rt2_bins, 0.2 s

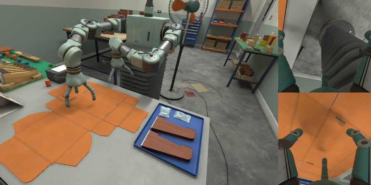R 653 -82 48, 0 0 -100, -100 0 0, 127, tips 0 -72 146, 62 36 147, -62 36 147. L 306 -72 36, -9 0 -100, -50 -87 4, 142, tips 0 104 131, 91 -52 132, -91 -52 132. Base. Camera 1034 425 476, -77 -34 -55, -45 89 8

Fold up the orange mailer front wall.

0 128 128 120 128 128 128 26 128 128 128 128 128 128 128 128 128 128 128 128 128 128 128 0 128 128 128 128 128 128 128 128 128 128 128 128
